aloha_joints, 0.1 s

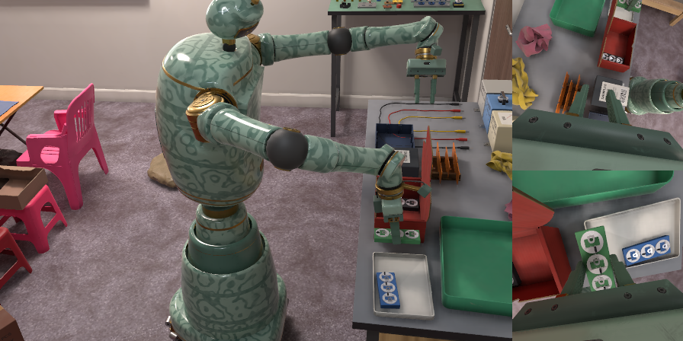R joints 113 46 -125 91 110 -71 63, 563 -311 92, 17 -6 -98, 2 -100 6, 45. L joints 98 22 -69 48 140 -108 -28, 646 135 264, 1 -54 -84, -100 -1 0, 33. Torso joints 295. Base. Camera 476 -1497 1030, -19 83 -53, 98 18 -6
[1.704, 0.391, -1.211, 0.839, 2.437, -1.888, -0.487, 0.30, 1.967, 0.796, -2.179, 1.590, 1.915, -1.237, 1.099, 0.41, 0.295, 0.000, 0.000, 0.000]

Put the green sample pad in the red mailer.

[1.702, 0.390, -1.211, 0.837, 2.436, -1.888, -0.490, 0.30, 1.988, 0.716, -2.141, 1.642, 1.935, -1.343, 1.278, 0.36, 0.296, 0.000, 0.000, 0.000]
